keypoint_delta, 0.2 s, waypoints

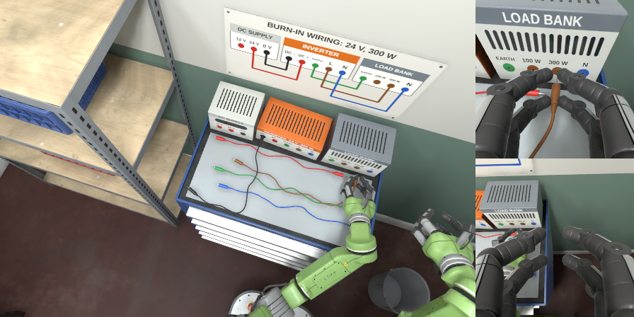R 499 823 152, 23 65 73, 95 0 -30, 18, tips 18 -17 146, 18 17 147, -18 17 146, -18 -17 147. L 410 1062 323, 21 42 88, 97 0 -24, 4, tips 19 10 147, 18 -10 147, -18 -11 147, -18 11 147. Base. Camera 1141, 1 93 36, 100 -1 0

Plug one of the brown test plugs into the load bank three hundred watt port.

R500500500495500501504500499t500500500i500500500m500500501r500500501 L507518509490500503498500500t500500500m500515493r500484493 B500500500
